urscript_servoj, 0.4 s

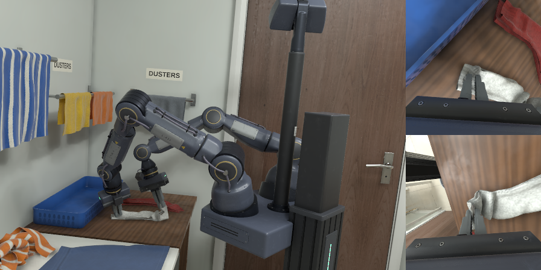R joints -37 85 7 49 -16 85 -70, 418 152 59, -36 -21 -91, 79 46 -41, 5. L joints 35 50 15 93 -8 26 -35, 523 284 21, 24 -37 -90, -27 -91 31, 6. Torso joints 539. Base. Camera -678 1130 552, 67 -73 -13, -73 -68 8
servoj([-0.6394, 1.4765, 0.1204, 0.8498, -0.2868, 1.4818, -1.2180]) # right
rq_move(244) # right
servoj([0.6101, 0.8796, 0.2694, 1.6203, -0.1452, 0.4616, -0.6066]) # left
rq_move(241) # left
set_torso([0.539])
set_base([0.000, 0.000, 0.0000])

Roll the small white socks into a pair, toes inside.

servoj([-0.6324, 1.6149, 0.1194, 0.6293, -0.2822, 1.6084, -1.2614]) # right
rq_move(254) # right
servoj([0.6113, 0.8875, 0.2701, 1.6170, -0.1452, 0.4584, -0.6082]) # left
rq_move(236) # left
set_base([0.000, 0.000, -0.0003])
